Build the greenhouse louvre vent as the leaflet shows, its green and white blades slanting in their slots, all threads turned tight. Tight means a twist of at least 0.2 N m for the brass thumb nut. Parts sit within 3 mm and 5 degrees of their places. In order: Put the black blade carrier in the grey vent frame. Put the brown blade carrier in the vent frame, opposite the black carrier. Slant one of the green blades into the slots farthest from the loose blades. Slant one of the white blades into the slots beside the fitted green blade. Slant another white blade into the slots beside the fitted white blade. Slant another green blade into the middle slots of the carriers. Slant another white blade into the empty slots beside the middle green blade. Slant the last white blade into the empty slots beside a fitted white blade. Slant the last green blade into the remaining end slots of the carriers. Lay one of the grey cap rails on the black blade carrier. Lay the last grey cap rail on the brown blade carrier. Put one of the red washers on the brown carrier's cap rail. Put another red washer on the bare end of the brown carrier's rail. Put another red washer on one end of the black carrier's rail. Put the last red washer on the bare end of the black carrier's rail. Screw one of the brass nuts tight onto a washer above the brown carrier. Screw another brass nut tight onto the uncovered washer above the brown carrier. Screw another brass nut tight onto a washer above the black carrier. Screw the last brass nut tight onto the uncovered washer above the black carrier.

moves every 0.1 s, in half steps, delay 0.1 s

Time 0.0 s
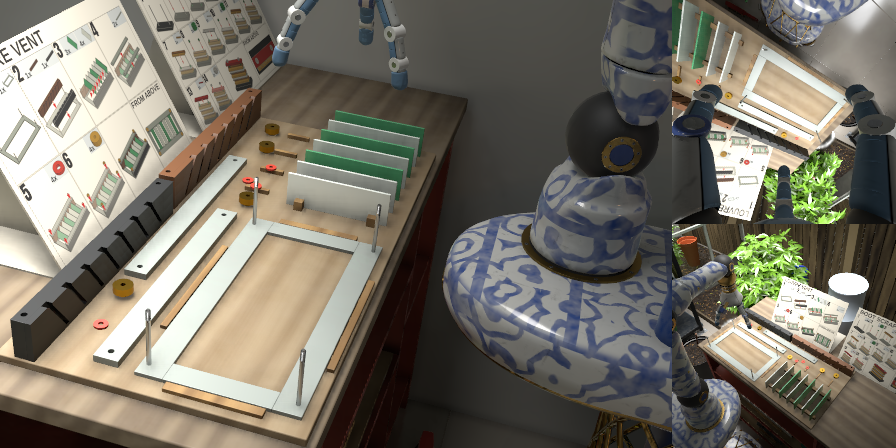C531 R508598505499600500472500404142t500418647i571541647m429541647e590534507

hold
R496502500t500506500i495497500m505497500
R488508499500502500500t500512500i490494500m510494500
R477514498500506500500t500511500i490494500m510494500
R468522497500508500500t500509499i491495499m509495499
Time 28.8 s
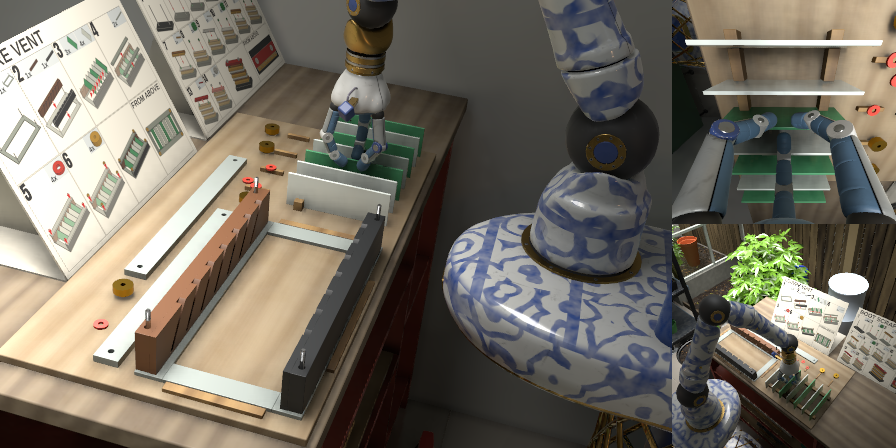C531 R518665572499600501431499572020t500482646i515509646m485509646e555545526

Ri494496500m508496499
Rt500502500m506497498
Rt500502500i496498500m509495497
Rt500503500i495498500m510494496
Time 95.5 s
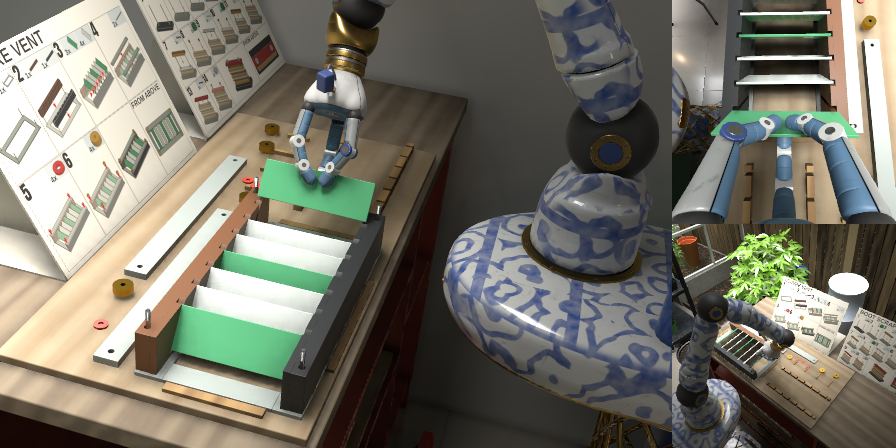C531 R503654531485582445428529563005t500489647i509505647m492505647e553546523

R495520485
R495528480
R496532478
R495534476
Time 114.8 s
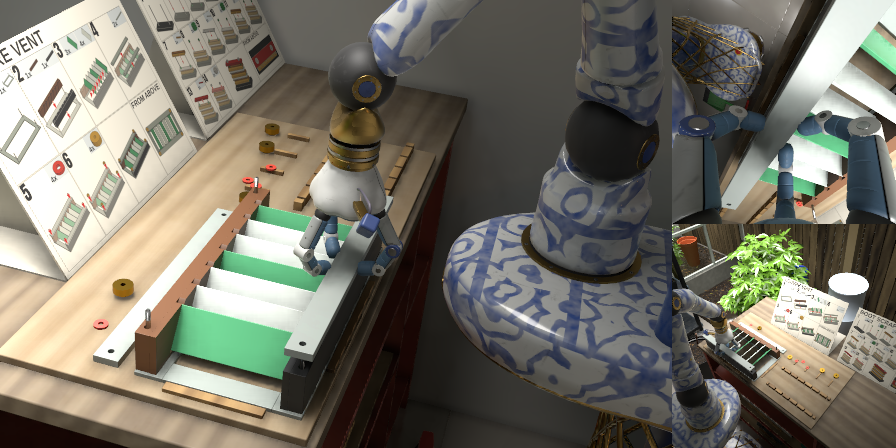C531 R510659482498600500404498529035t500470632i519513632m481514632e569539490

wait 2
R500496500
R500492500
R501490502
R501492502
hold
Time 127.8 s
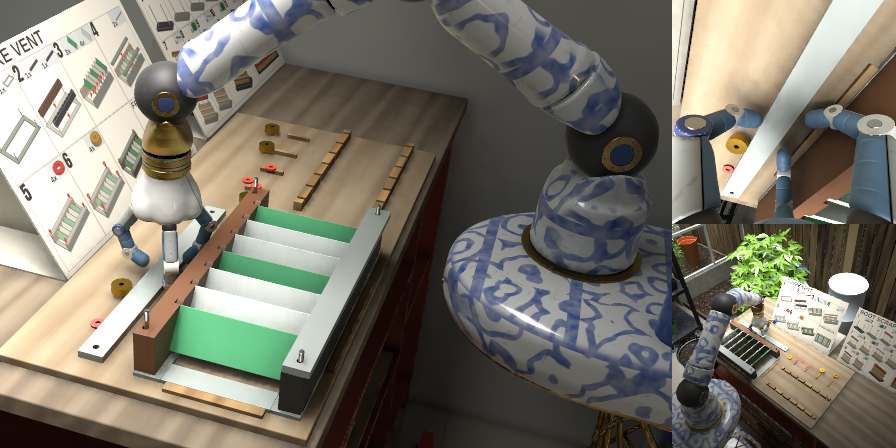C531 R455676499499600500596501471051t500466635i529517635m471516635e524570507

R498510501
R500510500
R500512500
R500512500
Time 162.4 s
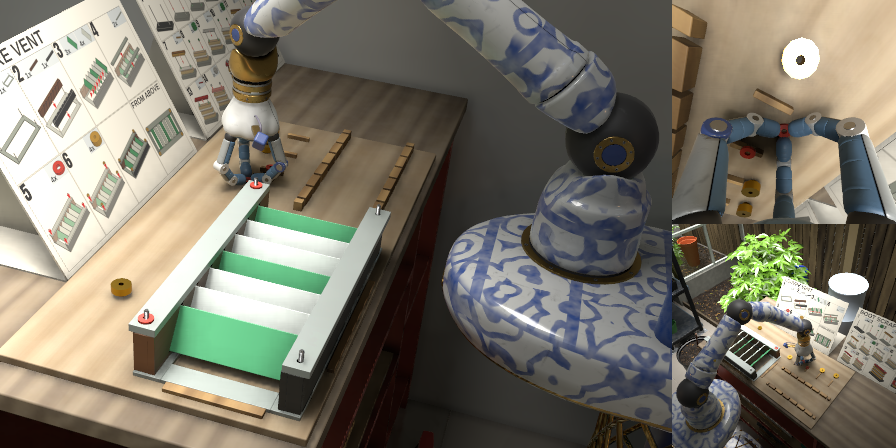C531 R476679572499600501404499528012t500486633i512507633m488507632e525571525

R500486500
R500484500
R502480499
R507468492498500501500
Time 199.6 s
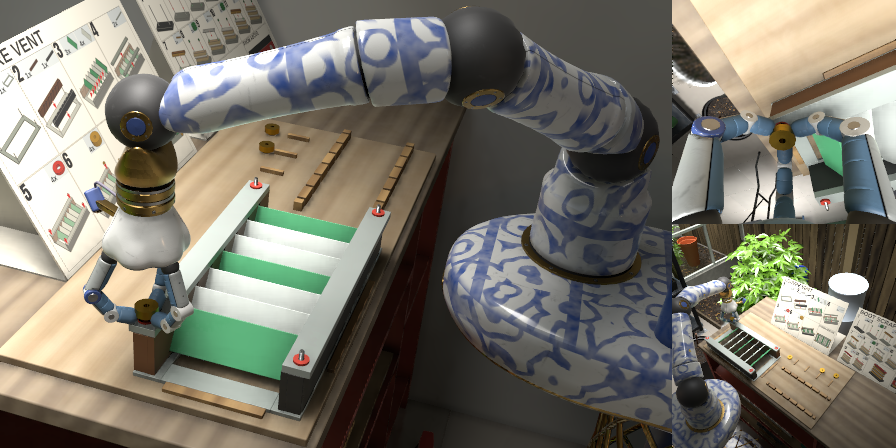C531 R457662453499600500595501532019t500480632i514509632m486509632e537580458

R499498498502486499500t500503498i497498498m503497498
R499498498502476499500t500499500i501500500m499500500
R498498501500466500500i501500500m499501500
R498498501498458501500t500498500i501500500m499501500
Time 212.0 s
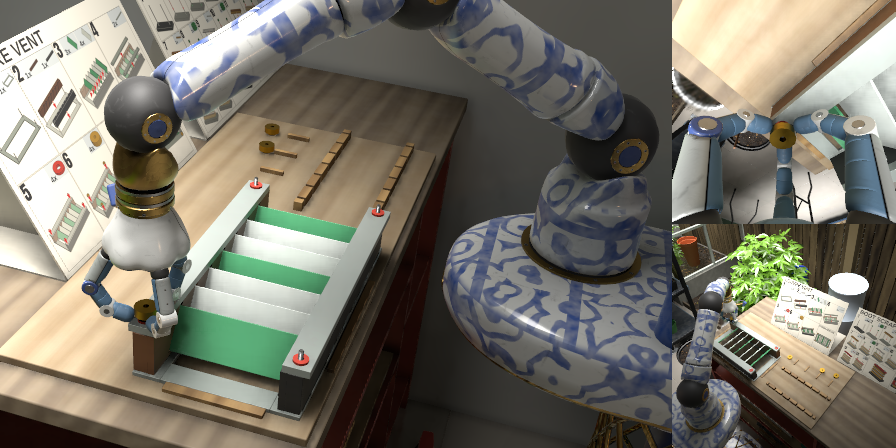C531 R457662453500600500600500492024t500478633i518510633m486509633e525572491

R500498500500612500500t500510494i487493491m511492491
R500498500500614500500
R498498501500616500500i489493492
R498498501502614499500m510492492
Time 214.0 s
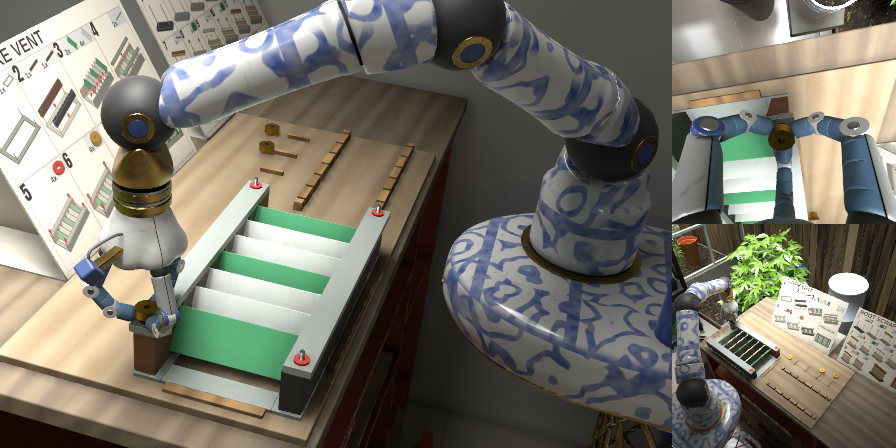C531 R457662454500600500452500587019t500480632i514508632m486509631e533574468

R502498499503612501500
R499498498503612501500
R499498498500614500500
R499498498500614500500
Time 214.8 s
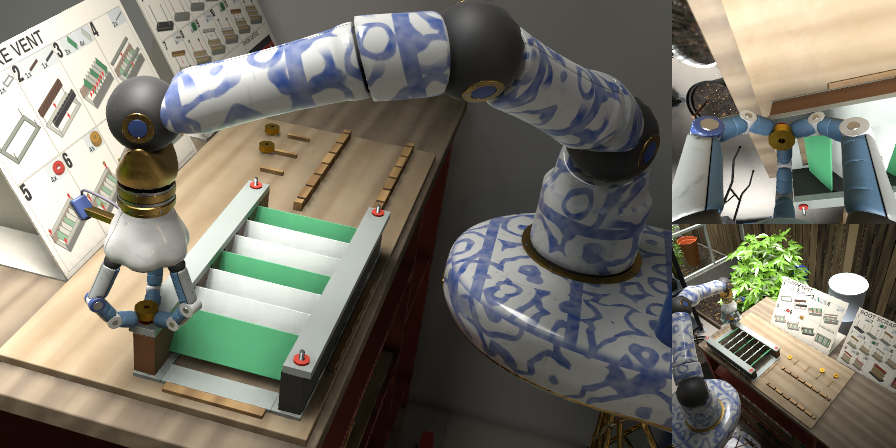C531 R457662454500600500588501547019t500480632i514509632m486509632e536579459

hold
R496498502
hold
hold
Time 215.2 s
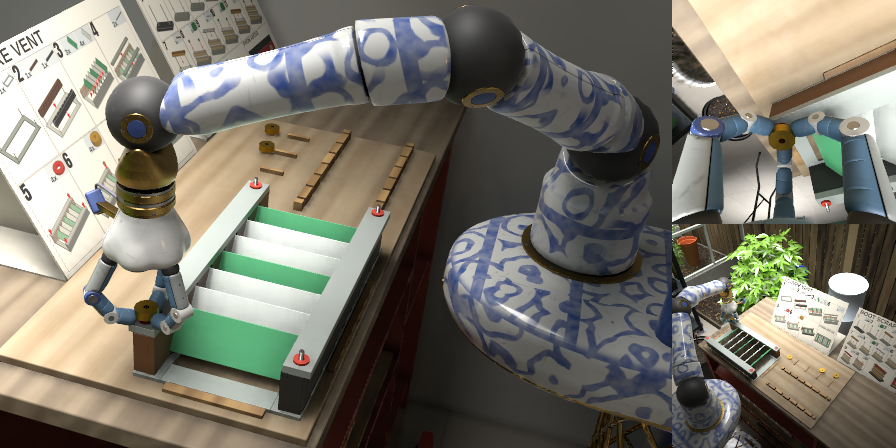C531 R457662453499600500595501532019t500480632i514508632m486509631e537579458

hold
R497496499500492500500t500507497i493493495m508493494
R497496499500484500500t500502499i497498498m503497498
R497498499500476500500t500499500i500500499m499500500e499504498
R497498499500468500500i501500500m499500500
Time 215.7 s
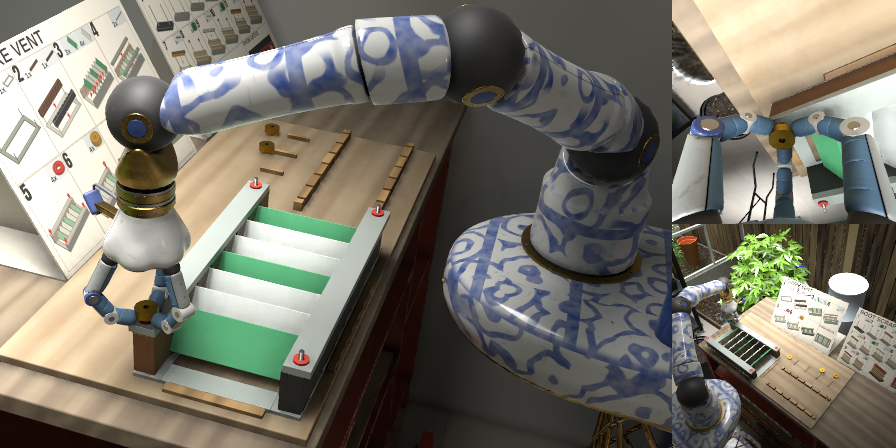C531 R457662453499600500593501536020t500480632i515509632m486509632e537579458

R500498500500458500500t500498499i502500499m499500499
R498500501500446500500t500497499m498501499
R498500501500418500500t500497499i502499499m498501499
R498500501500394500500t500498500
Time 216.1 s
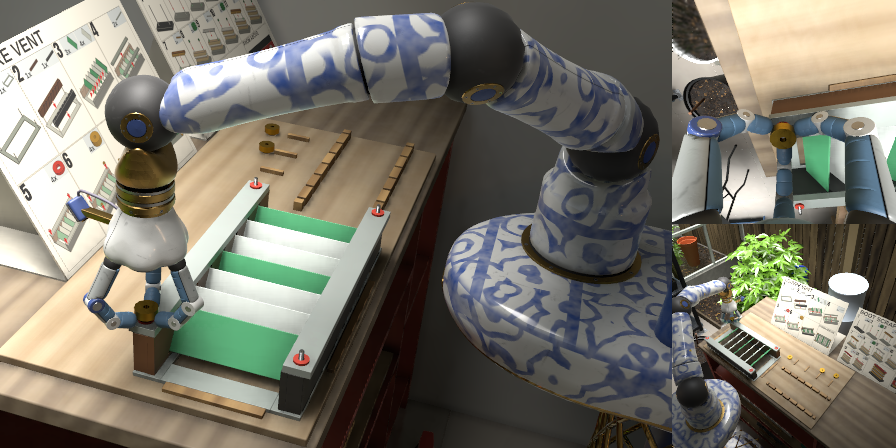C531 R457662453499600500579501561025t500477632i517511632m484510632e536579459

R501500502500382500500t500500501i502500500m499501500
R500500500500380500500t500501500i501500500
R500498500500382500500t500501500
R500498500500380500500i501501500m499501500
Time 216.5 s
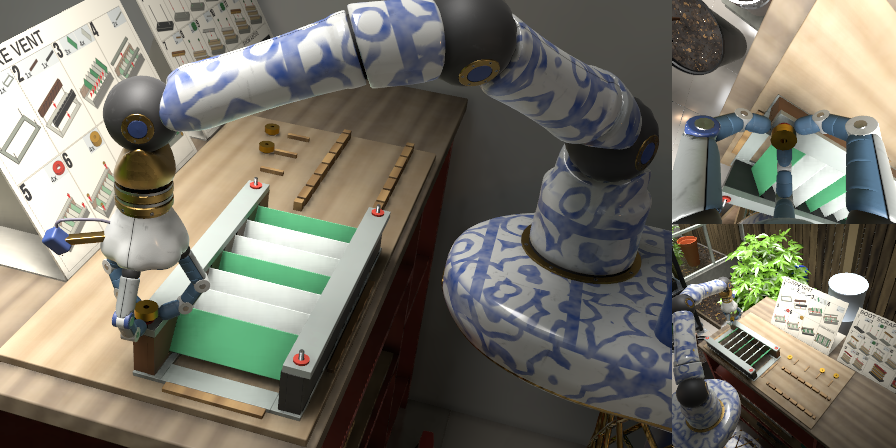C531 R457662453500600500510500599028t500476632i519511632m482511632e535576464

R498498501498380501500m498501500e493492519
R500500500499380498500t500500501m498501501
R499500498499380498500
R500498500500382500500m499500501
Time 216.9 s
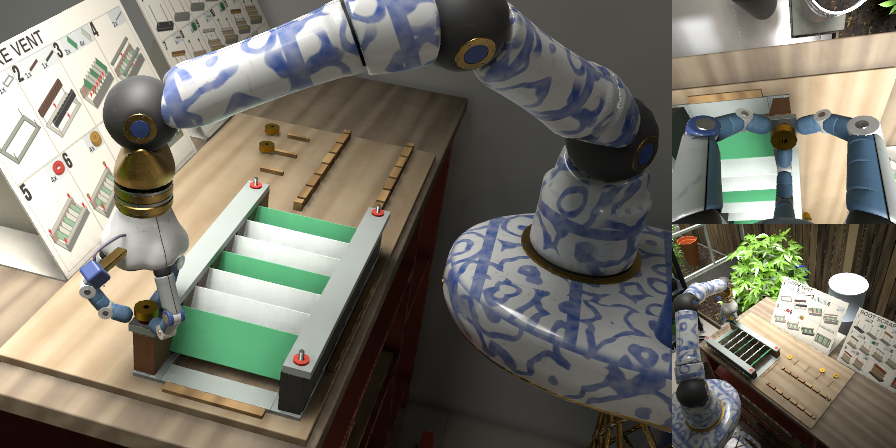C531 R457662453500600500430500571030t500476632i520511632m481512632e533574468

R500500500498380501500
R501500497500378500500i501500501
R500500500499380498500
R500498500499380498500
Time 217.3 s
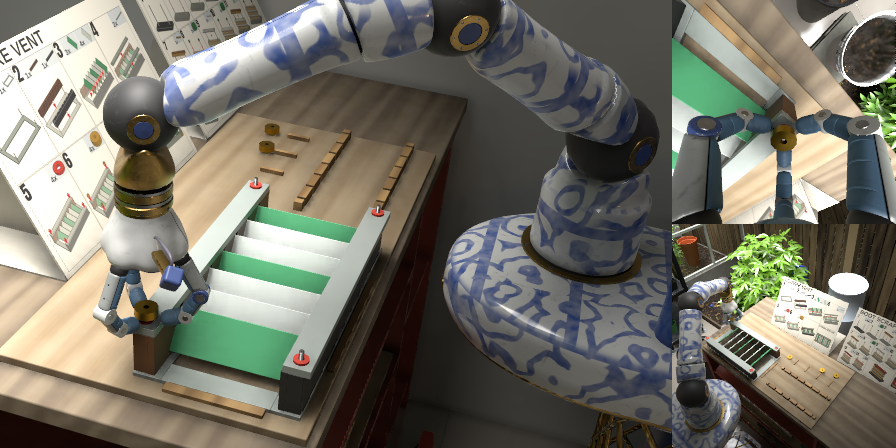C531 R457662453499600500400499493031t500476633i520512632m480512633e532572473

R500498500500380500500
R502500499500382500500
R504500498499380498500e493498519
R502500499499380498500
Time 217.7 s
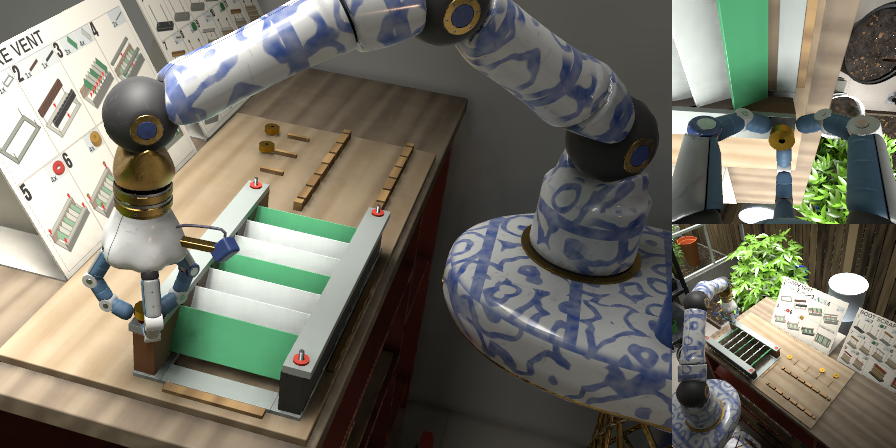C531 R457662453499600500441500419031t500476633i520512633m480512633e529571478

R500500500498378501500
R500500500498378501500
R503498501500380500500
R502500499500380500500
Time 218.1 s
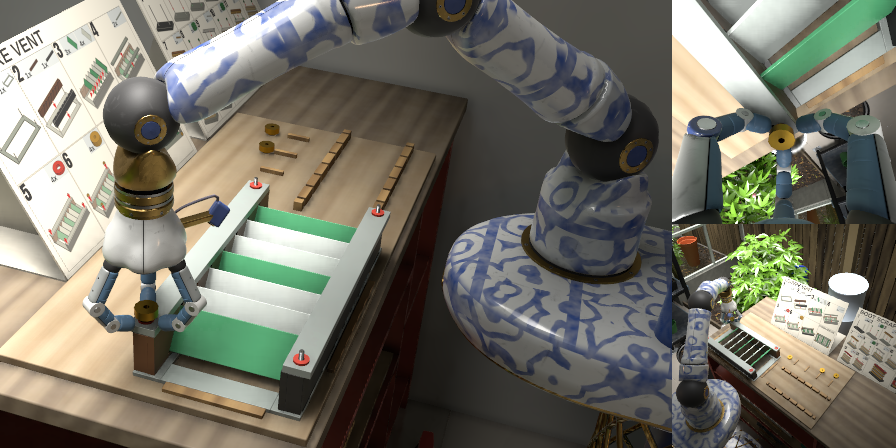C531 R457662453499600500524500403031t500476633i520512633m480512633e528571483

R500500500500382500500
R501500502500380500500
R501498502500380500500
R501498502500386500500e493504519
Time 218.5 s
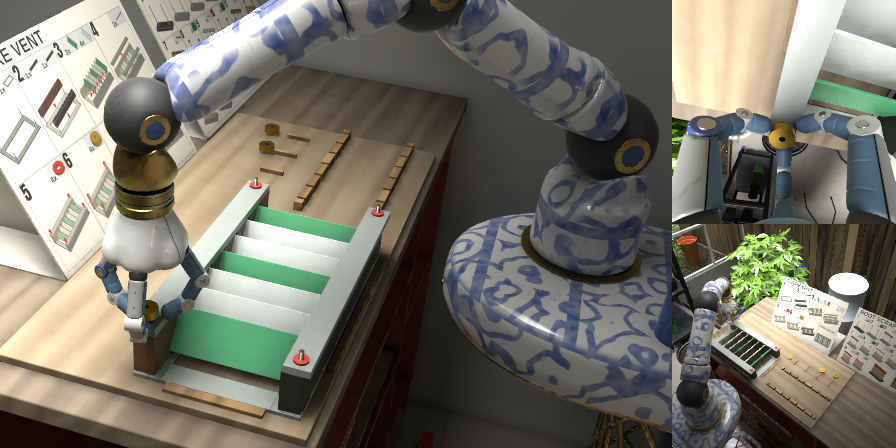C531 R457662453499600500590501457031t500476633i520512633m480512633e525572488

R500500500499406498500
R500500500499434498500
R498500501498462501500
R501500502
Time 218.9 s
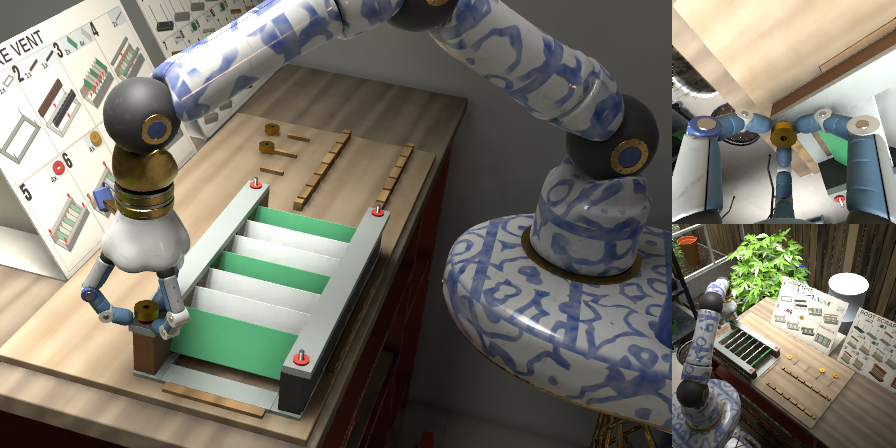C531 R457662453500600500597500523031t500476633i520512633m480512633e524573492

hold
hold
R498500501500506500500t500503500i497499500m502499500
R499500503500510500500t500505500i495498500m504497500
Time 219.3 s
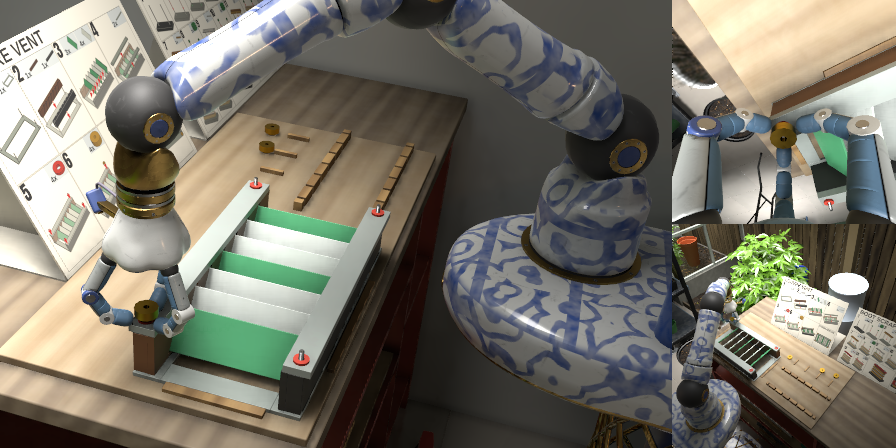C531 R457662453499600500596501529031t500476633i520512633m480512633e524573493

R501500502500514500500t500505500i495497500m504497500
R500498500500518500500t500504500i495497500m504497500
R500500500500528500500t500499500i499499500m501500500
R500500500500540500500t500504497i493497496m506497496
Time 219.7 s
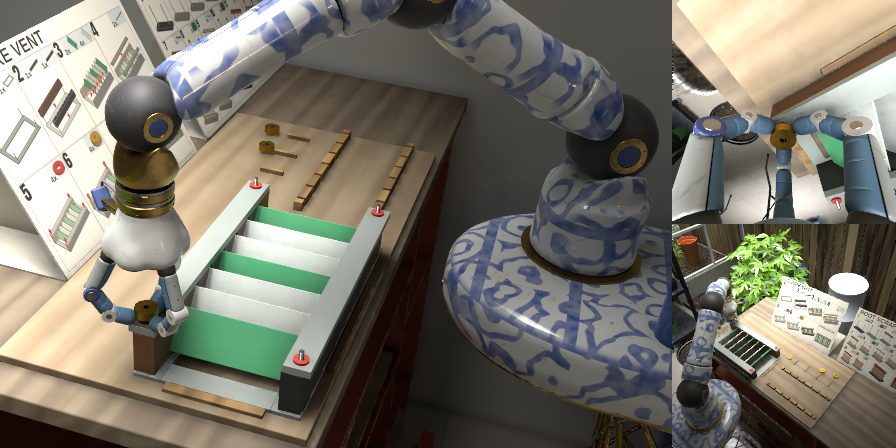C531 R457662453499600500598501520023t500480633i517509633m483509633e524573492

R500500500500568500500t500508494i488494491m512493491
R500500500500594500500t500512492i484492487m515490488
R500498500500608500500i485492488m514491489
R500498500502608499500i485492489
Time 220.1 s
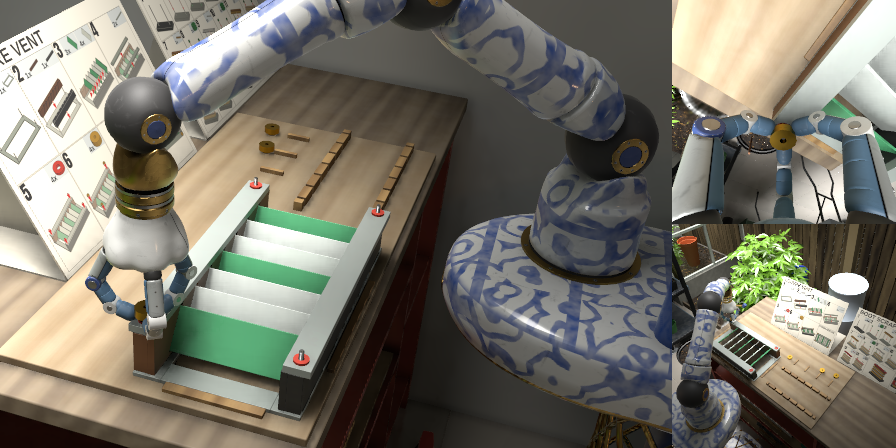C531 R457662453499600500596501473020t500481632i515509632m485509632e525572490

R500498500502610499500i486492490m514492490
R500496500500608500500
R500496500500590500500e510496478
R501498502500568500500
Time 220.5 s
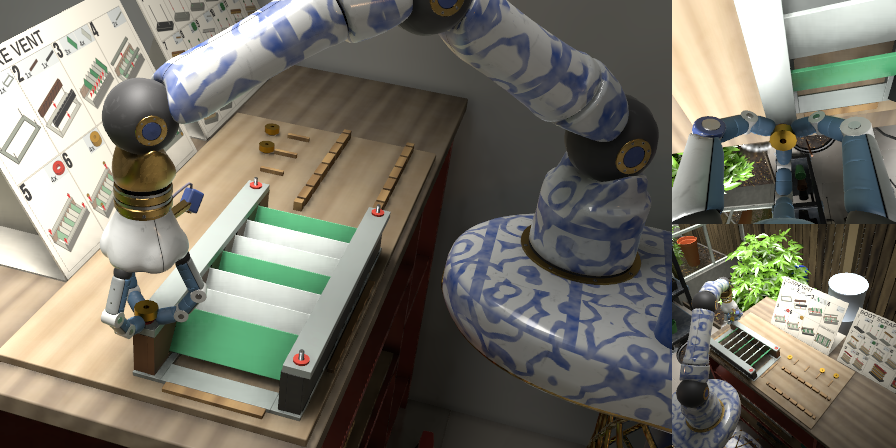C531 R457662453500600500548500412020t500481632i515509632m485509631e527572485

R502498499500560500500
R503498501500558500500
R503498501500556500500
R500498500500556500500
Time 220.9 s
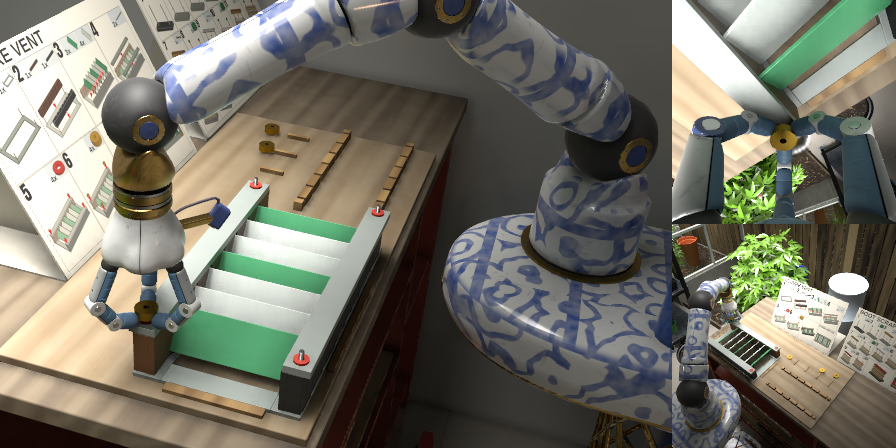C531 R457662453499600500503500400020t500481632i515509632m485509631e528571482

R502498499500558500500
R503498501500558500500
R502498499500558500500t500510494m513490491
R500498500502556499500
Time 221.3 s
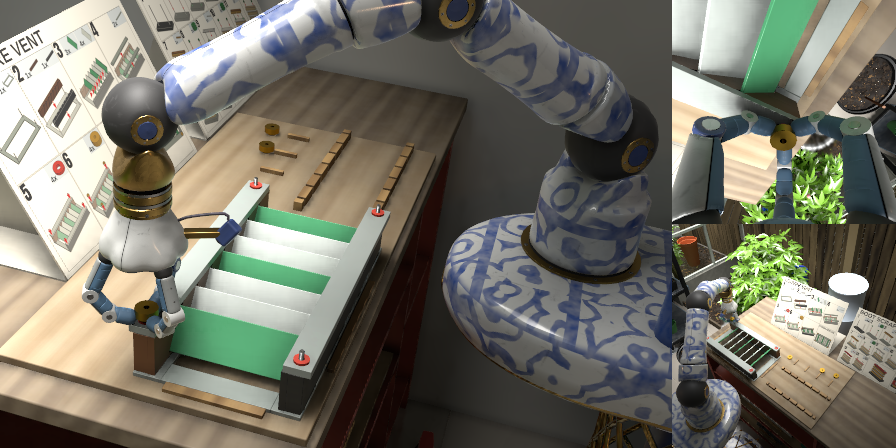C531 R457662453499600500462499407020t500481632i515508632m485509631e529571480

R500498500500558500500
R500498500500558500500
R502498499500556500500
R502498499500558500500
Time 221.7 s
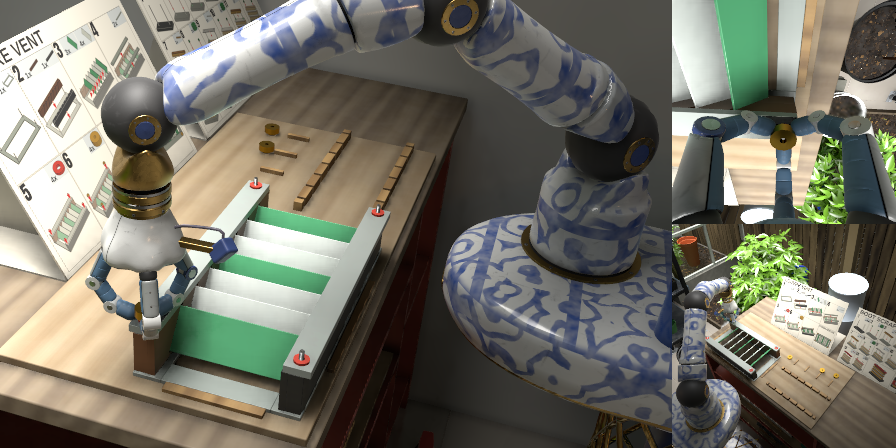C531 R456662453500600500428500431020t500481632i516508632m485508632e529572478

R502498499500558500500
R500498500500558500500
R500498500500556500500e507504481
R500498500500558500500
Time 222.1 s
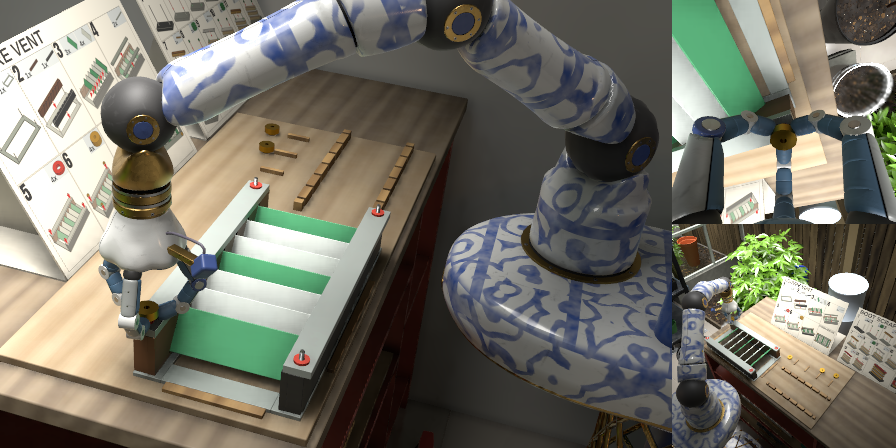C531 R456662454500600500406500465020t500481632i516507632m486508631e530572475

R502498499500558500500
R500498500500558500500
R500498500502558499500i483495489m511490491
R499498498502556499500
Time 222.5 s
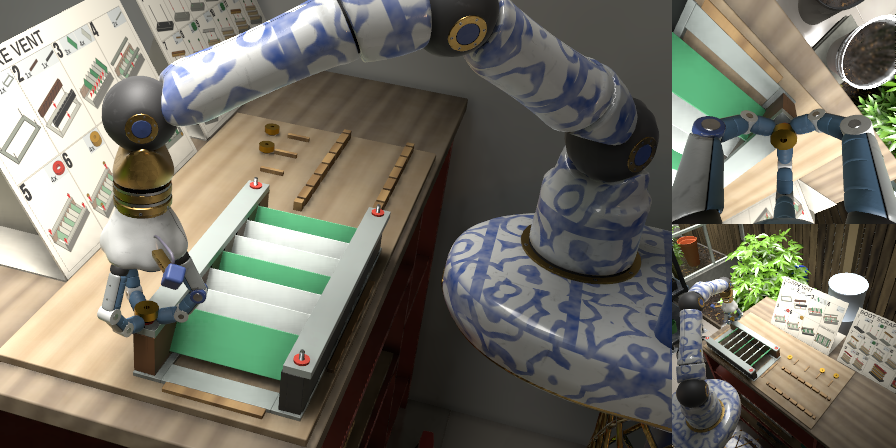C531 R457662454500600499400500507020t500481632i517506632m487509631e532573472

R499498498500544500500
R499498498501530502500i482497489m509488490
R501498502501520502500
R501498502500520500500i483499490m510486489
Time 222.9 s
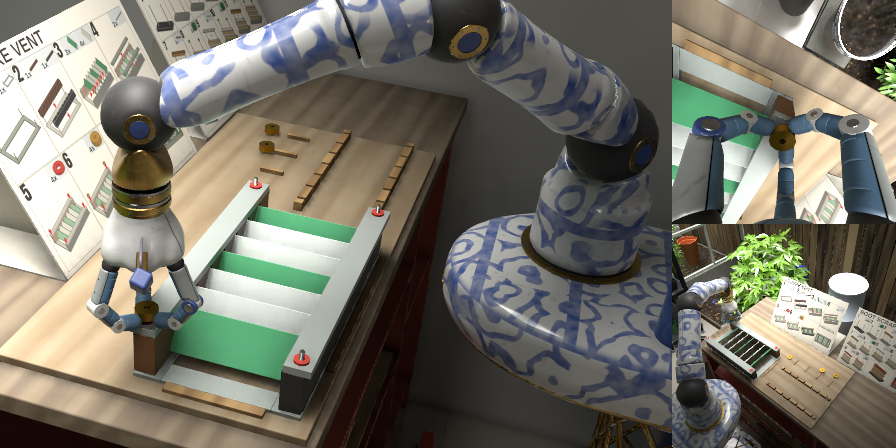C531 R457662453500600500407500537019t500481632i516504631m487511632e532573470

R501498502500520500500
R501498502500520500500i483500490m509484490
R501496502500520500500
R501496502500520500500i482502490m508483490
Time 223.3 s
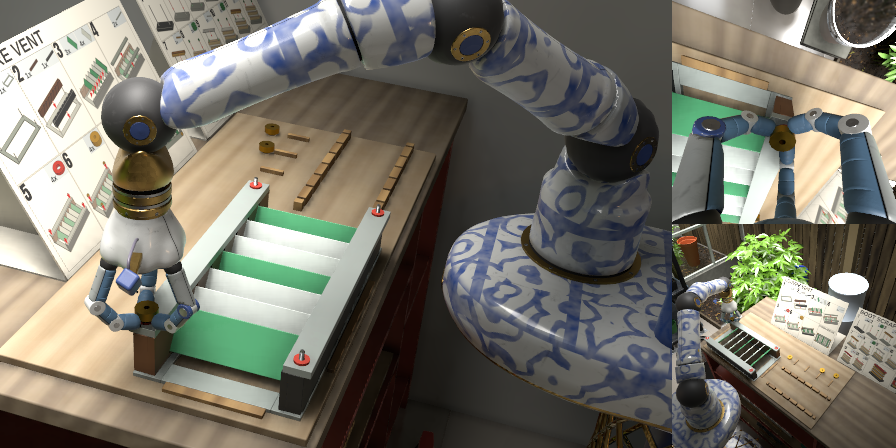C531 R457662453500600500413500549019t500481631i516504631m487511631e532573470

R501498502500520500500
R501498502500520500500
R501498502500522500500
R501498502500522500500i481503490m508483489
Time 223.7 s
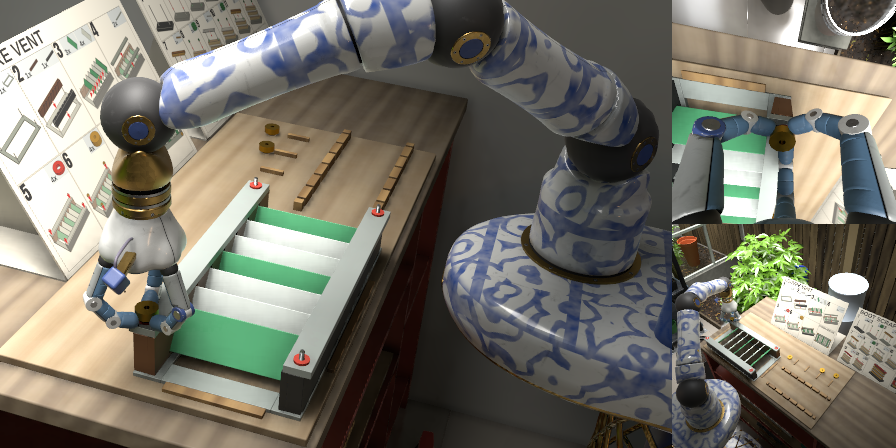C531 R456662453500600500420500560019t500481632i516504631m486511631e533574469

R500498500500500500500
hold
Ri482504490m509482489
hold
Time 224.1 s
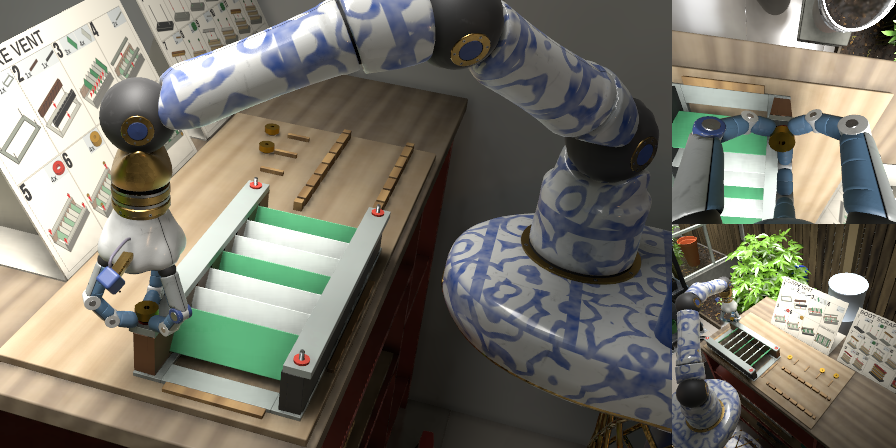C531 R456662453500600500422500563019t500481632i515505631m485510631e532574469

hold
R501498502500494500500t500509495i484501491m511486490
R501498502500486500500t500504498i492501497m505494497
R501498502500478500500t500499500i500499500m501500500
R501496502498474501500t500499500i501501500m500501500
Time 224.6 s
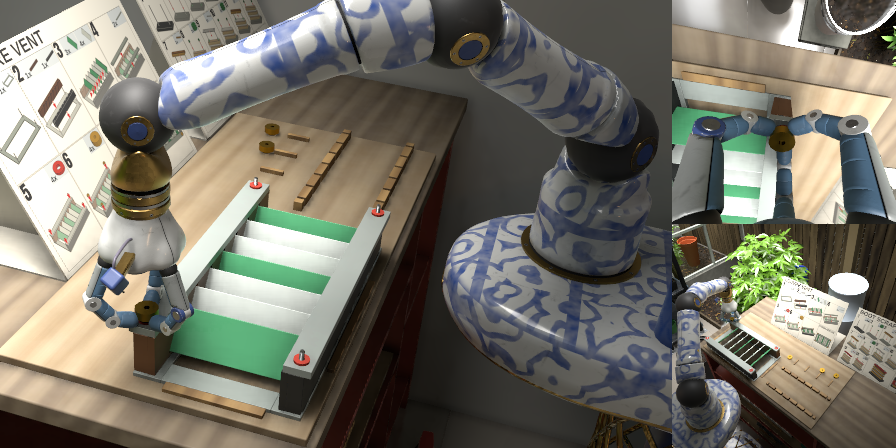C531 R456662453500600500419500558019t500481632i515505631m484509632e532574469

R501492502498468501500t500498499i501501499m499501499
R501484502500466500500t500498499i501502499m498501499
R502472504500476500500
R502462510500486500500
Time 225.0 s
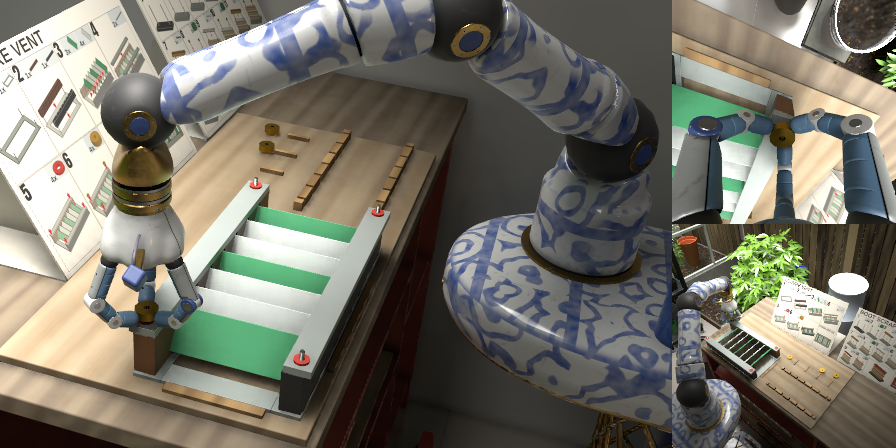C531 R456661453500600500408500539025t500478632i518506632m483511632e532573471

R508462536500474500500
R514468564500454500500t500500501i502502501m499500501
R521480596499434498500i502503501
R525490616499420498500i502504501
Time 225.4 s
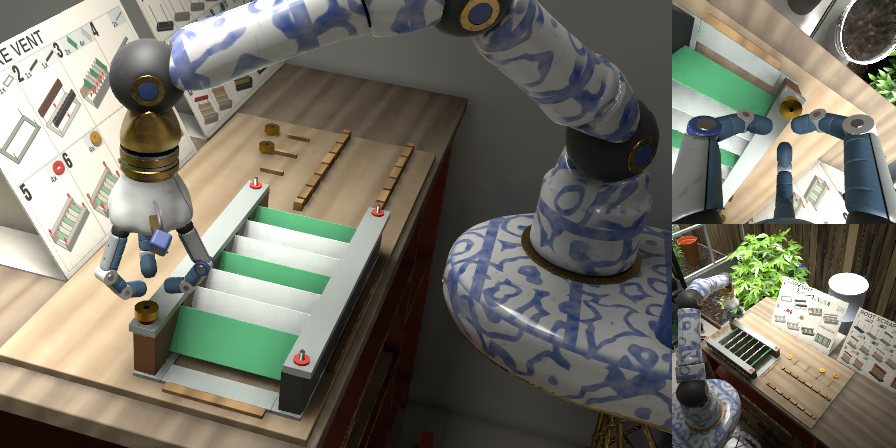C531 R458654461499600500402499519026t500477631i518507631m482511631e535566476

R528500626499412498500
R529502628500410500500
R529504628500408500500i500501500e514470568
R529504628502410499500e513478565
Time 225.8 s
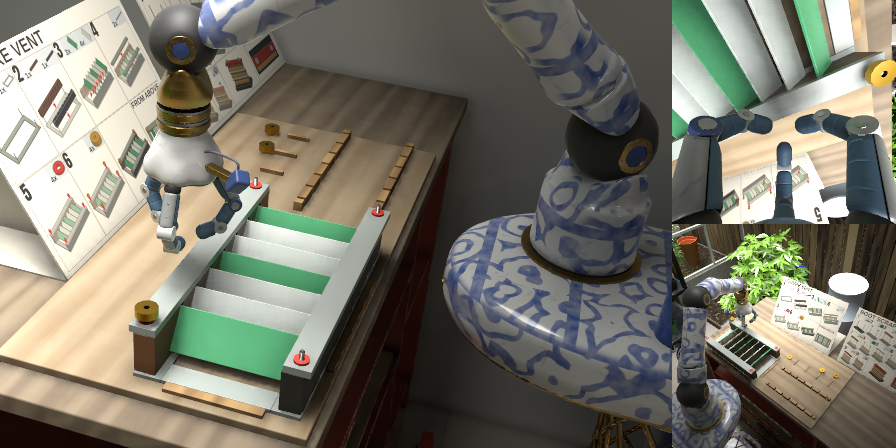C531 R463653486499600500409499459029t500477632i520511632m481511632e538557491

R526504627502410499500e512482567
R528504631500408500500e511486570
R528504626500410500500
R526504627502410499500
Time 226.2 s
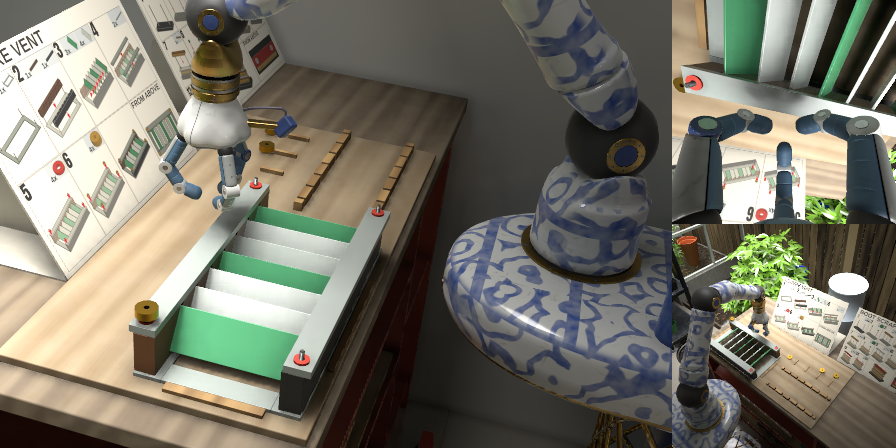C531 R469654514499600500454499411029t500477632i520511632m481511632e541552506

R526508627502410499500
R527518624500412500500
R524536608500422500500
R518554586502438499500
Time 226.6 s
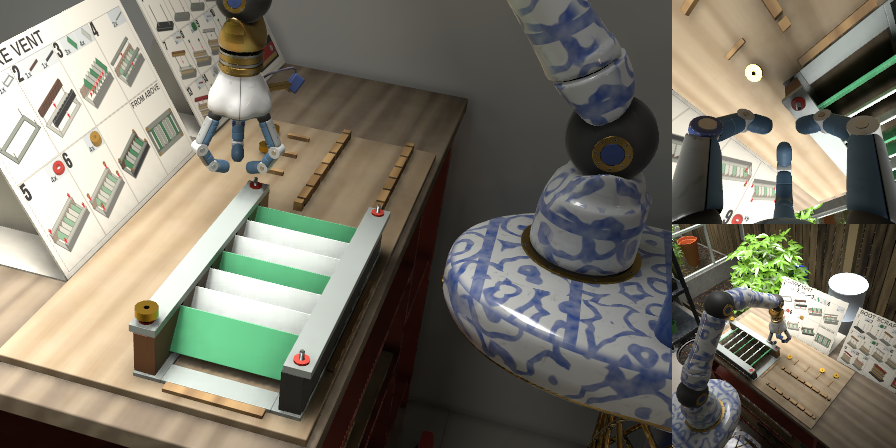C531 R475656540500600500517500401029t500477632i520511632m481511632e543552521

R511564557503460501500
R506564528501480502500
R502550510
R501532502
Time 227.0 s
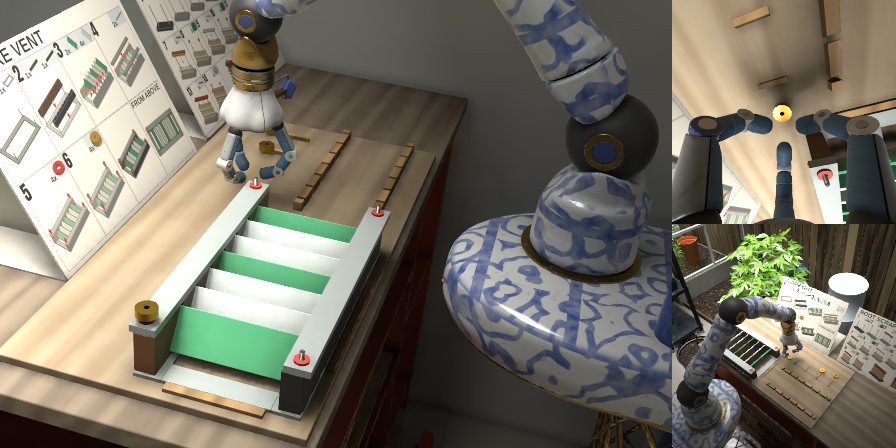C531 R478669553500600500547500412029t500477632i520511632m481511632e540558531

R500520500
R499514498
hold
hold
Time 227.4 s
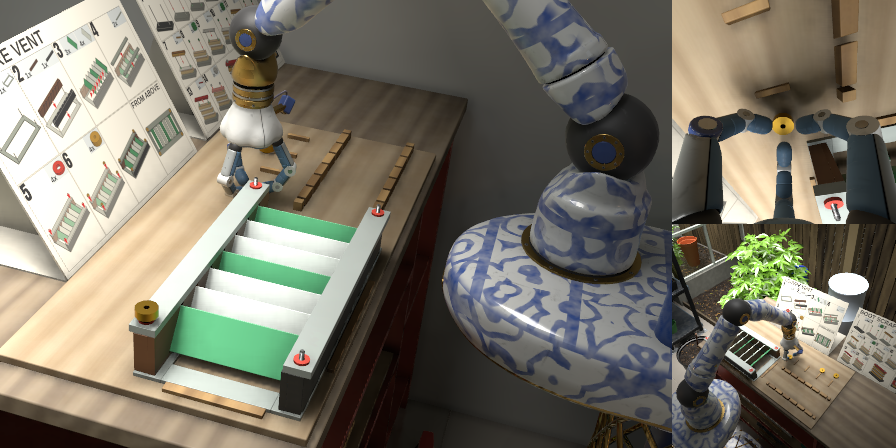C531 R477674554500600501547501412029t500477632i520511632m481511632e537560532

hold
R500508500
R498518501501498502500
R498522501
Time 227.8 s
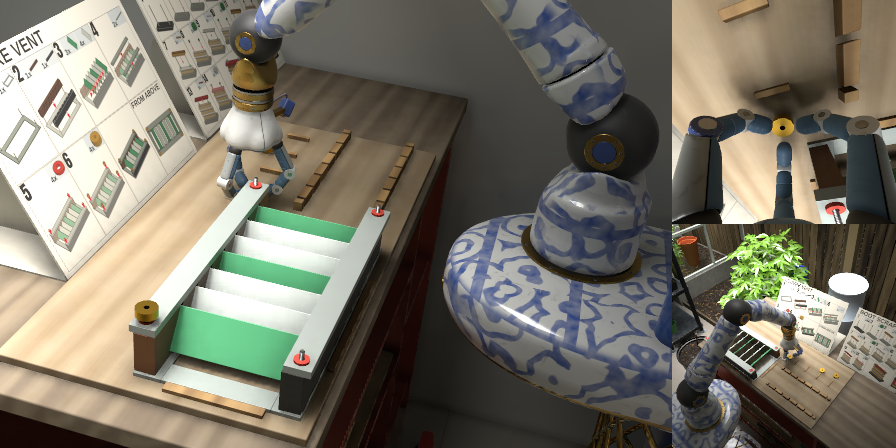C531 R477675554499600501547501412029t500477632i520511632m481511632e537561532

R500518500
R500512500
R500508500
R500504500
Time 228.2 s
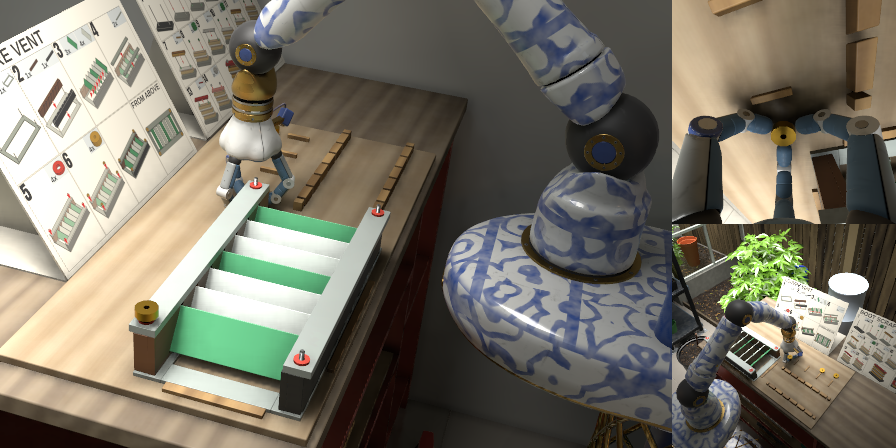C531 R477679554499600501548501412029t500477632i520511632m481511632e536562532

hold
hold
Rt500503500i498499500m502499500
Rt500505500i496498500m504497500
hold
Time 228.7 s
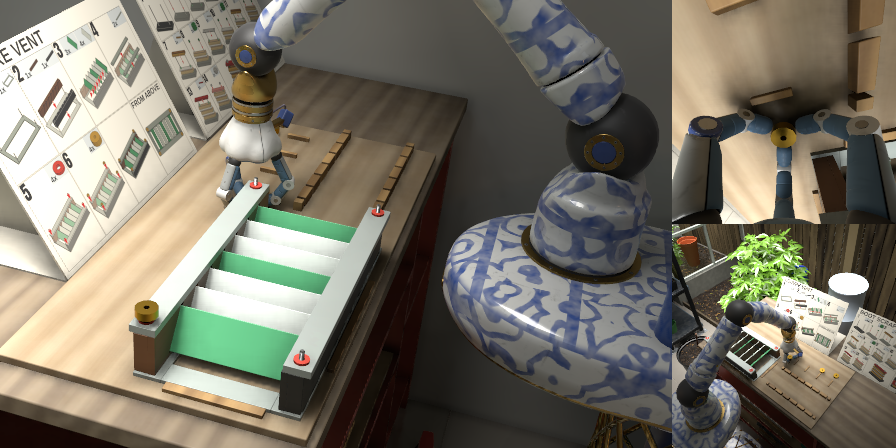C531 R477679554499600501548501412028t500478632i519511632m481511632e535563533

Rt500504500i496498500m504497500
Rt500501499i498498498m503499498
Rt500504497i493495495m508496495
Rt500508494i488493491m512493491
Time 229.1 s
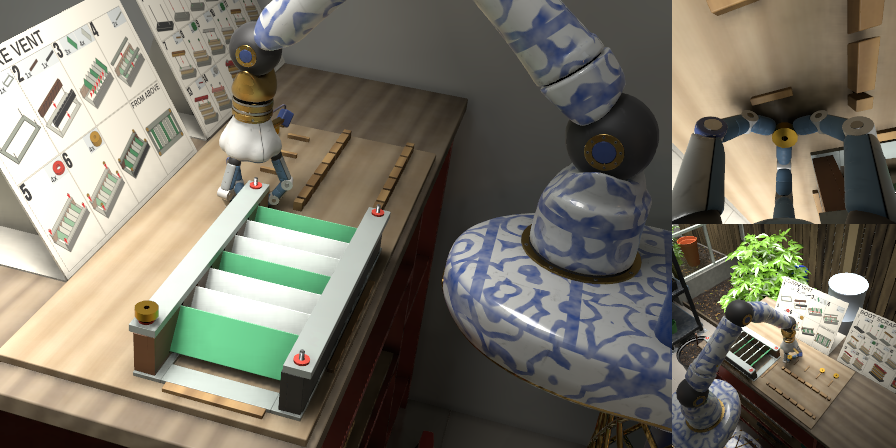C531 R477679554499600501548502412022t500481633i517510633m484510633e535562533

Rt500509494i487493491m512493491
hold
hold
hold
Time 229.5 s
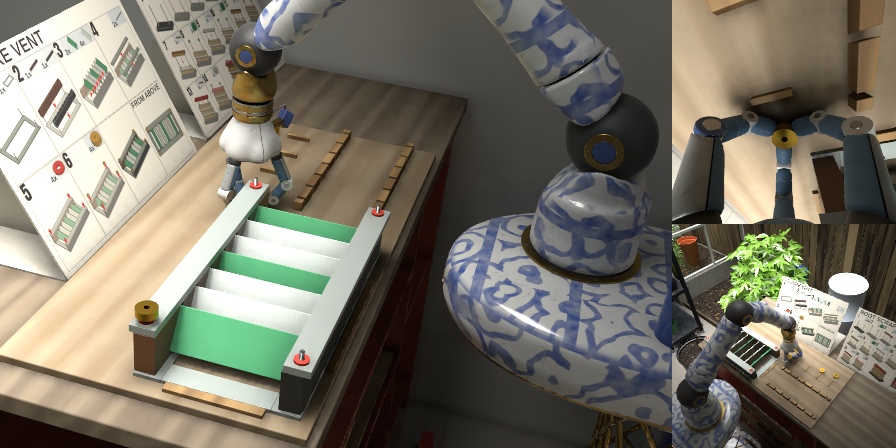C531 R477679554499600501548501412020t500482631i516509631m485509631e535563533

Ri488494493
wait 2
R500494500
R500486500
R500474500
R499460498500498500500
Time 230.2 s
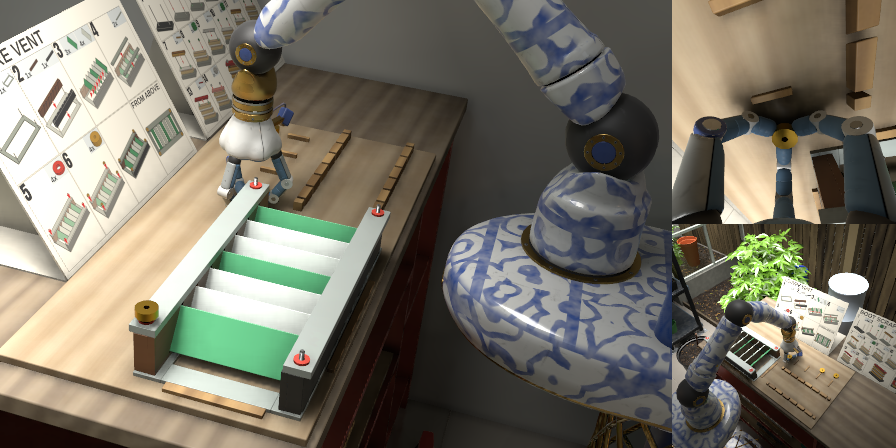C531 R477678554499600501548501412020t500482631i516509631m485509631e536562532

R502436490500492500500
R504416480499480498500e536460477
R509406463499460498500
R512408446500442500500
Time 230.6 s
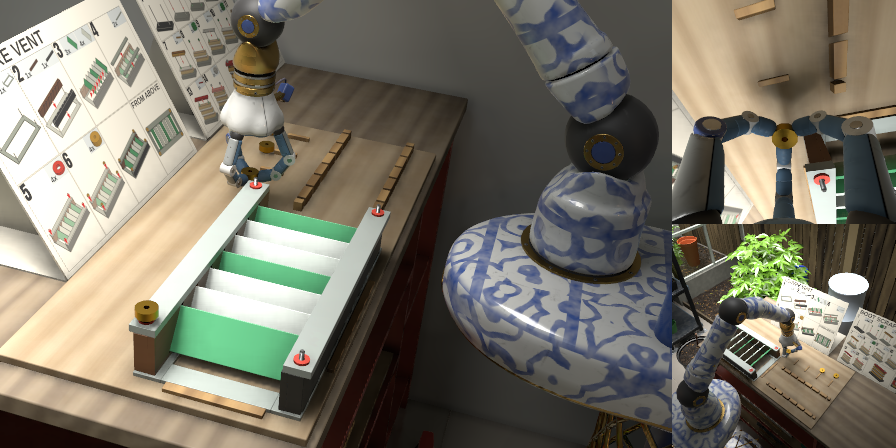C531 R478666552499600501554502416020t500482631i516509631m485509631e541556530

R514426440500436500500
R514448445499440498500
R509480458499456498500
R505506473499472498500
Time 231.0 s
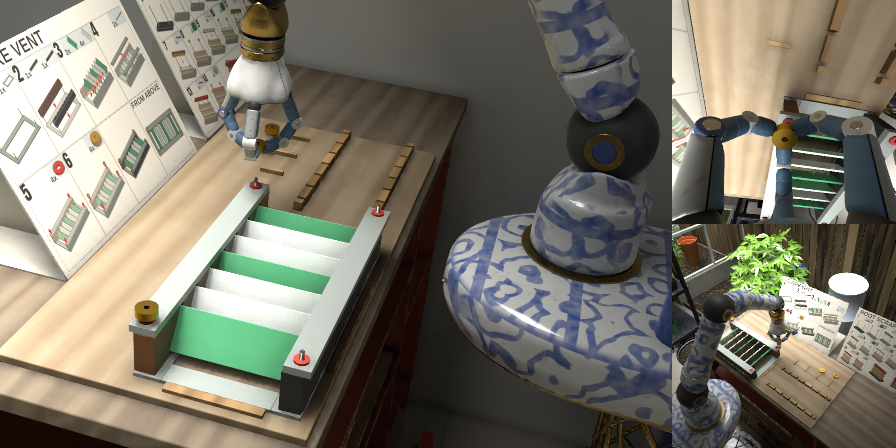C531 R480650540498600501584502445020t500482631i516509631m485509631e551548525

R503520488
R500520496
R500516500
R500510500
